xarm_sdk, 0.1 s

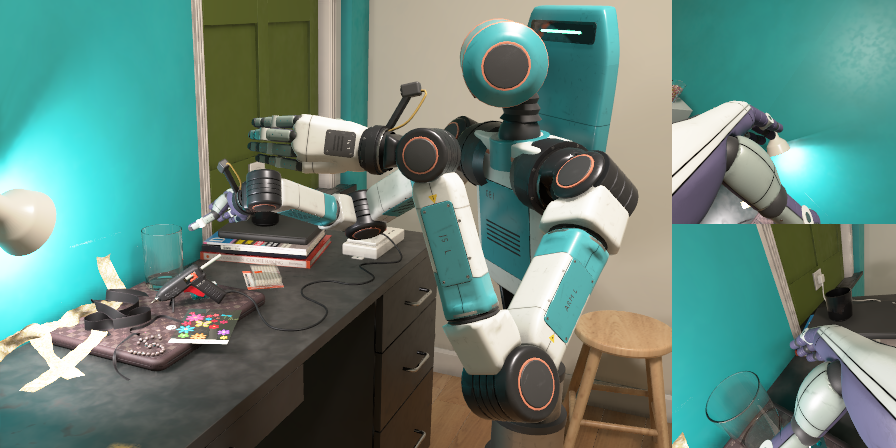R 545 -483 185, 73 -39 -56, -46 -89 1, 93, tips 15 -22 116, 21 115 112, 4 117 116, -13 117 112, -29 112 90. L 495 78 461, 18 -97 -15, -97 -14 -22, 93, tips 15 10 122, 21 -103 119, 4 -105 123, -13 -106 119, -28 -101 98. Camera 792 1133 644, -31 -91 -28, -95 33 0
right.set_servo_cartesian([545.4, -482.8, 184.7, 179.4, -55.7, -27.1])
right.set_gripper_position(850)
right.move_thumb(15.3, -21.7, 115.8)
right.move_index(21.3, 115.3, 112.1)
right.move_middle(3.9, 116.7, 115.9)
right.move_ring(-12.6, 117.1, 112.4)
right.move_little(-28.5, 112.4, 90.3)
left.set_servo_cartesian([494.6, 78.1, 460.7, -125.0, -74.6, -135.7])
left.set_gripper_position(850)
left.move_thumb(15.0, 9.7, 122.0)
left.move_index(21.3, -103.4, 119.1)
left.move_middle(4.0, -104.9, 122.9)
left.move_ring(-12.6, -105.6, 119.4)
left.move_little(-28.4, -101.5, 98.4)

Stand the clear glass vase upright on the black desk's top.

right.set_servo_cartesian([552.6, -481.8, 178.0, 179.9, -55.0, -29.6])
right.move_thumb(15.2, -21.5, 116.4)
right.move_index(21.3, 115.4, 112.1)
right.move_middle(3.9, 116.9, 115.9)
right.move_ring(-12.7, 117.3, 111.9)
right.move_little(-28.5, 112.5, 90.1)
left.set_servo_cartesian([494.3, 77.9, 460.8, -124.8, -74.6, -135.9])
